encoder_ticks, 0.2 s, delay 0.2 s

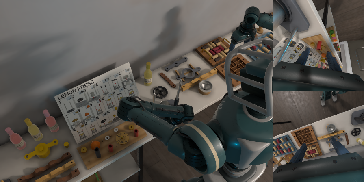R joints 98 74 -85 110 97 -101 42, 399 -362 331, 0 0 -100, 9 100 0, 82. L joints 82 20 -125 123 49 -104 165, 344 177 114, 41 52 -75, -78 62 0, 56. Torso joints 489. Base. Camera -160 587 1321, 50 -30 -81, -53 -85 -1
3160,2893,1083,3304,3146,897,2528,82,2977,2280,627,3448,2606,861,3925,56,489,0,0,2048

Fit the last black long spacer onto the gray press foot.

3160,2893,1083,3304,3146,897,2529,82,2992,2488,626,3453,2609,885,3921,56,489,0,0,2048
